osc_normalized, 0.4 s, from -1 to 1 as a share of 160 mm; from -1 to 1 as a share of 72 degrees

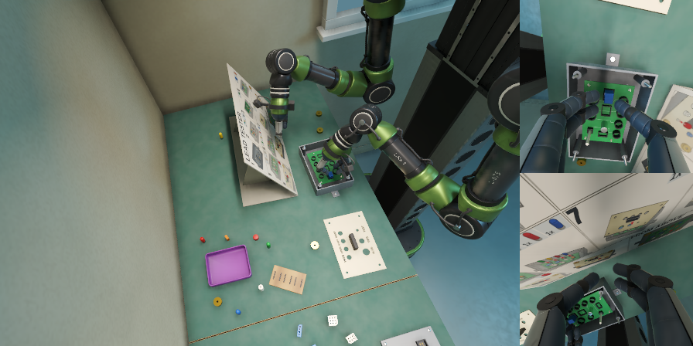R 339 -228 122, 0 0 -100, -50 -86 0, 19, tips 0 -19 145, 12 18 147, -12 18 147. L 241 -35 66, 0 0 -100, 99 -10 0, 21, tips 0 20 146, 12 -18 147, -12 -18 147. Base. Camera 592 390 926, -12 -51 -85, -92 38 -9

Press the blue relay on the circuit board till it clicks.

[0.000, 0.000, 0.000, 0.000, 0.000, 0.000, 0.69, 0.000, 0.000, 0.000, 0.000, 0.000, 0.000, 0.000, 0.000, 0.000, -0.074, 0.009, -0.043, 0.000, 0.000, 0.000, 0.68, 0.000, 0.000, 0.000, 0.000, 0.000, 0.000, 0.000, 0.000, 0.000, 0.000, 0.000, 0.000]
